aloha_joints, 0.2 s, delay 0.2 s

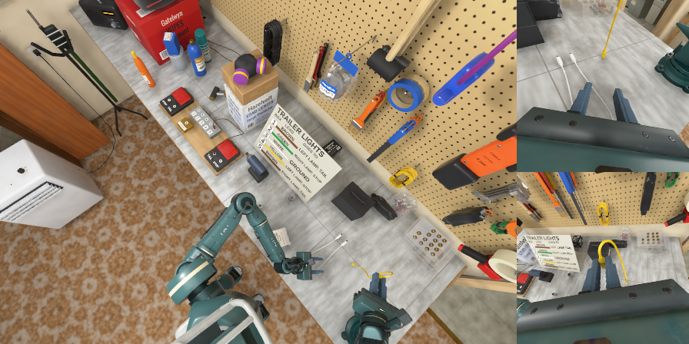R joints 142 52 -101 111 -89 64 48, 492 -160 475, 80 28 -53, 32 -95 -3, 10. L joints 87 18 -113 115 14 -53 -90, 451 -88 82, 63 -55 -55, -67 -74 -3, 40. Torso joints 504. Base. Camera 263 119 1274, 21 24 -95, 76 -65 0
[1.513, 0.310, -1.969, 2.004, 0.238, -0.933, -1.577, 0.36, 2.480, 0.910, -1.767, 1.942, -1.549, 1.109, 0.842, 0.09, 0.504, 0.000, 0.000, 0.000]

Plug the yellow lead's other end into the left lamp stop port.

[1.469, 0.266, -1.967, 1.852, 0.153, -0.791, -1.589, 0.36, 2.479, 0.912, -1.767, 1.940, -1.549, 1.108, 0.839, 0.00, 0.504, 0.000, 0.000, 0.000]
